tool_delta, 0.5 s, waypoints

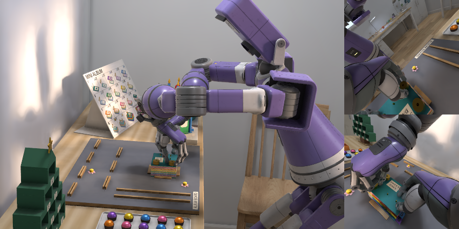R 30 686 1838, 8 94 -33, -96 0 -26, 14, tips 15 33 124, 23 61 125, 6 62 125, -10 41 66. L 41 687 1744, 0 100 0, -94 0 35, 20, tips 15 -28 124, 24 -63 125, 6 -62 125, -10 -43 56. Base. Camera 763, 2 28 96, 100 -6 0

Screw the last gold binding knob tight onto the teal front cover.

R499499503501500500502t500500500m499504502r500500500 L500500501501500365501t500499500i500498500m500498500r500500500 B500500500
